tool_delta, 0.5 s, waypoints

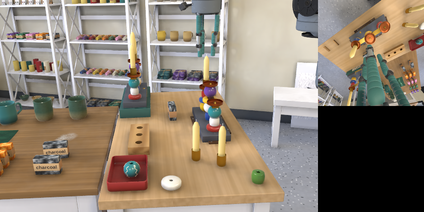R 160 232 1179, -1 100 0, 24 0 -97, 41. Base. Camera 519, -1 35 94, 100 3 0

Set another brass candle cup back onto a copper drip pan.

R459584542499500372500 B500500500
